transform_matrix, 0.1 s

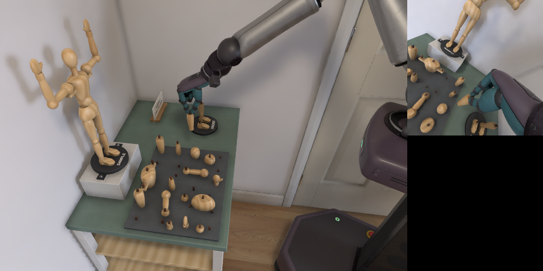R 658 185 205, 4 2 -100, 92 38 5, 0, tips 15 37 125, 16 53 126, 6 44 67, -10 41 59, -21 40 54. Camera 218 763 745, 41 -62 -67, -84 -55 -1
matrix: -0.383 0.923 0.043 0.658 0.924 0.382 0.024 0.185 0.006 0.049 -0.999 0.205; gripper: 0.000; thumb: 0.015 0.037 0.125; index: 0.016 0.053 0.126; middle: 0.006 0.044 0.067; ring: -0.010 0.041 0.059; little: -0.021 0.040 0.054

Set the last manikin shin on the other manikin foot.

matrix: -0.376 0.925 0.049 0.675 0.927 0.375 0.028 0.127 0.007 0.056 -0.998 0.195; thumb: 0.016 0.045 0.122; index: 0.017 0.046 0.124; ring: -0.011 0.041 0.059
